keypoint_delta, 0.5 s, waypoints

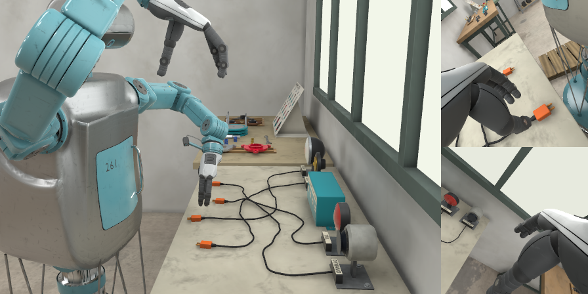R -55 55 825, 0 100 0, 97 0 -23, 96, tips 15 -12 123, 21 106 124, 4 106 125. L -61 463 1228, -14 99 -1, -5 0 100, 35, tips 15 -21 124, 21 -72 125, 4 -72 125. Base. Camera 533, 0 24 97, 100 2 0

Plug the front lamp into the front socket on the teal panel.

R500500500 L484524500501501496500501505t501500500i500500500m500500500
